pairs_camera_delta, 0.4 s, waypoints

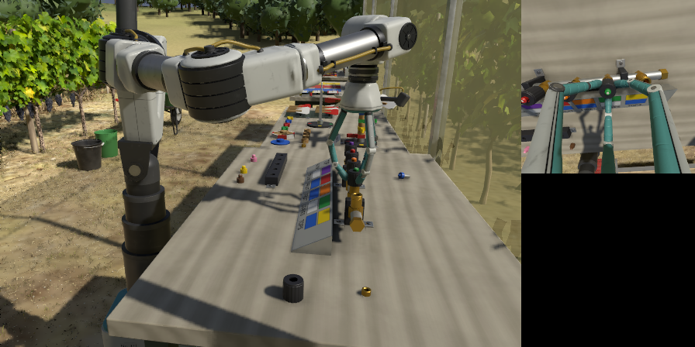R 207 5 900, 0 95 32, -72 22 -66, 25, tips 0 -20 199, 15 10 199, -16 10 200. Base. Camera 387, 0 -95 -31

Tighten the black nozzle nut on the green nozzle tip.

position x=+1 y=+0 z=+0 rotation rx=-0.3 ry=+56.2 rz=+18.3 grip=-15 thumb thumb_x=+0 thumb_y=+26 thumb_z=-9 index index_x=-29 index_y=-20 index_z=-14 middle middle_x=+31 middle_y=-21 middle_z=-15
